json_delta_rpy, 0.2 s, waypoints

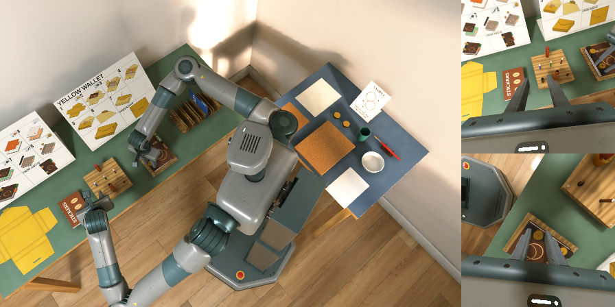R 537 63 50, 0 0 -100, 98 18 0, 34. L 579 337 186, 58 -27 -77, -42 -91 0, 44. Base. Camera -71 398 1628, 19 -34 -92, -84 -54 3

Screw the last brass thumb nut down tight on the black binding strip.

{"right": {"position": {"x": -0.1, "y": -0.1, "z": 0.0}, "rotation": {"roll": 0.0, "pitch": 0.1, "yaw": 34.5}}, "base": {"forward": 0.0, "left": 0.1, "turn_left": 0.0}}
